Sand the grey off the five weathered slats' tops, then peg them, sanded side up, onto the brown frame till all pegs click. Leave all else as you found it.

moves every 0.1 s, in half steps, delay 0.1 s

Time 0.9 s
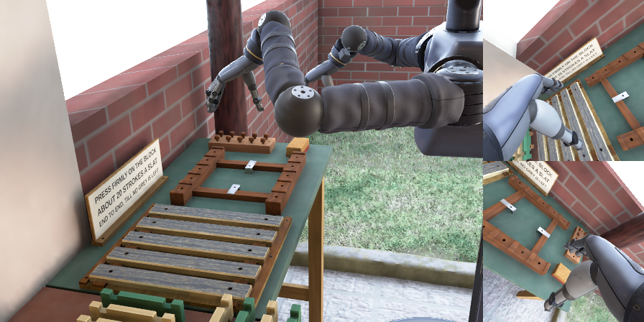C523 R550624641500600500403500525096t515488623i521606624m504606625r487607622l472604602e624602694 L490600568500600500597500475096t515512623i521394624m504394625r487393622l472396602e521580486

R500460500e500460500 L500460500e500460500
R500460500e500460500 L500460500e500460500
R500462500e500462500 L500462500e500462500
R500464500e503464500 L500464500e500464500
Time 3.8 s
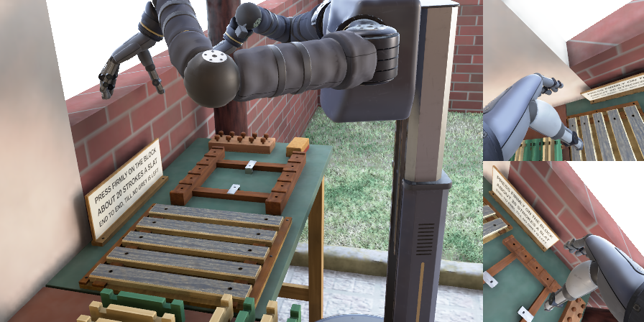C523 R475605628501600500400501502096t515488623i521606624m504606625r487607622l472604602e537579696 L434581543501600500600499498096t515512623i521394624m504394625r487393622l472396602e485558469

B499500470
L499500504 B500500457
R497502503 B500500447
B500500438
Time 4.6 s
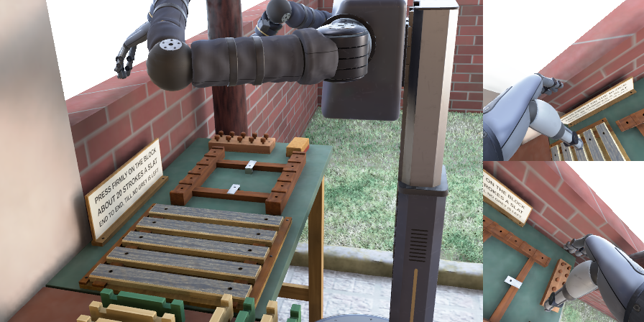C523 R500604654500600500405500531096t515488623i521606624m504606625r487607622l472604602e578579702 L436580585500600500595500469096t515512623i521394624m504394625r487393622l472396602e462558500

B500500437
B500500445
B500500455
L501500496 B500500467
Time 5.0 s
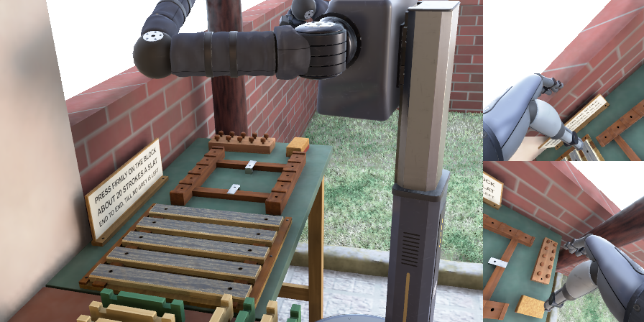C523 R519605668500600500413500549096t515488623i521606624m504606625r487607622l472604602e606579699 L443580613500600500587500451096t515512623i521394624m504394625r487393622l472396602e452558524

R497500497 B500500480
hold
L495500496
hold
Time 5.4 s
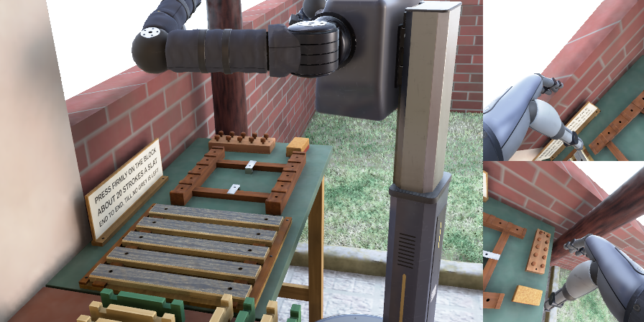C523 R527605672500600500417500555096t515488623i521606624m504606625r487607622l472604602e615579697 L447580622500600500584500445096t515512623i521394624m504394625r487393622l472396602e449558533

hold
R500500500
hold
hold
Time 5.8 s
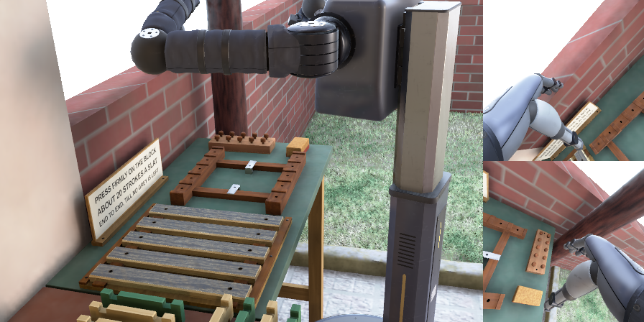C523 R526605671500600500416500555096t515488623i521606624m504606625r487607622l472604602e614579697 L446580621500600500584500445096t515512623i521394624m504394625r487393622l472396602e449558532

hold
hold
Lr500504501
Li501500500m501500500r500524499l501512505
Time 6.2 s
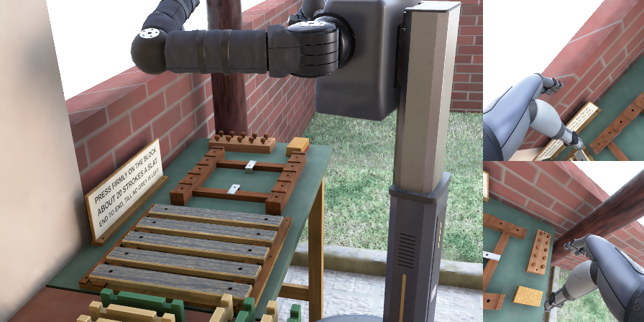C523 R526605671500600500416500555096t515488623i521606624m504606625r487607622l472604602e614579697 L446580621500600500584500445096t515512623i521394624m504394625r487393622l472396602e449558532

Li502500500m502500500r501558481l504543504
Li503500500r502560455l507563481
Lr503540449l506551456
Ll503524456
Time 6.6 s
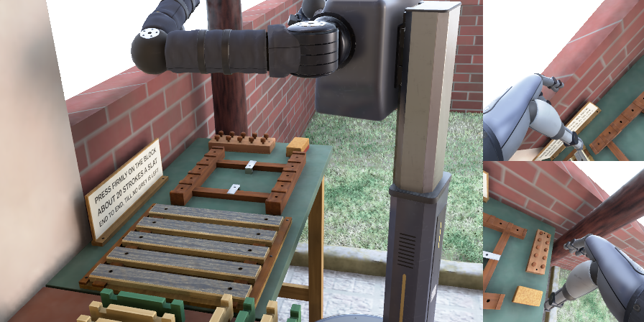C523 R526605671500600500416500555096t515488623i521606624m504606625r487607622l472604602e614579697 L446580621500600500584500445096t515512623i523395624m506394625r489456592l477451598e449558532

Lr501501487l500502474
Lr500501496l500500494
Lr500499496l500499497 B500500498
B500500487
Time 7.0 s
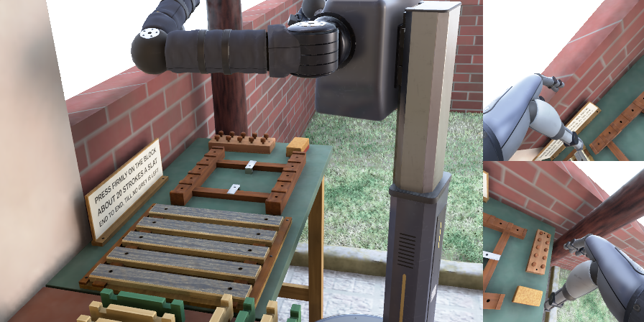C523 R526605671500600500416500555096t515488623i521606624m504606625r487607622l472604602e614579697 L446580621500600500584500445096t515512623i524394624m506394625r490461569l478462562e449558532

Lr500499499l501500498 B500500470
L503500503r500499500l501500499 B500500453
R505500504 B500500442
L506498505 B500500439
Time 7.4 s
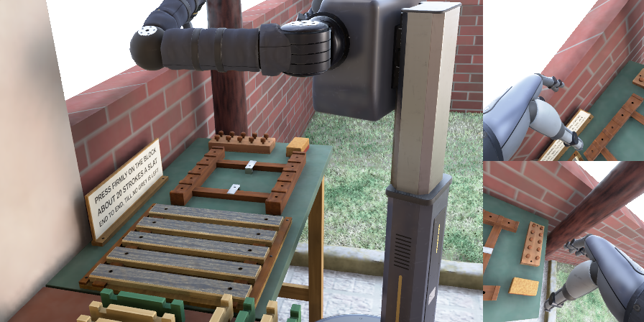C523 R537604676500600500423500563096t515488623i521606624m504606625r487607622l472604602e625579694 L453581634500600500577500437096t515512623i524394624m506394625r490460566l479461560e447558543

R503500500 B500500444
L498500499 B500500454
L495500496 B500500470
L495500496 B500500488
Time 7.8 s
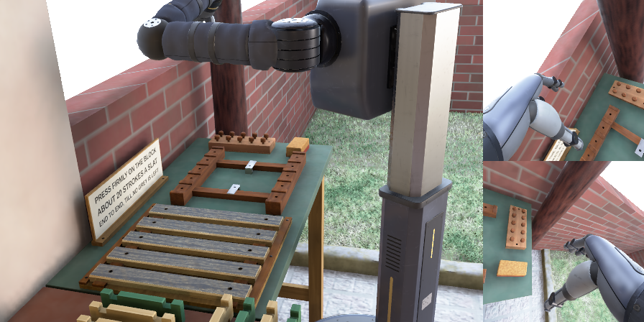C523 R557605681500600500434500575096t515488623i521606624m504606625r487607622l472604602e647579683 L467580654500600500566500425096t515512623i524394624m506394625r490459566l479461560e446558566

R496500499 L495500496
hold
hold
hold
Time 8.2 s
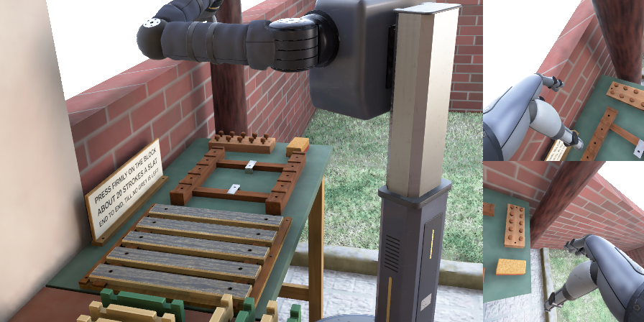C523 R557605681500600500434500576096t515488623i521606624m504606625r487607622l472604602e649579682 L467580654500600500566500425096t515512623i524394624m506394625r490459566l479461560e446558568

hold
B500500495
B500500482
L500500500 B500500465
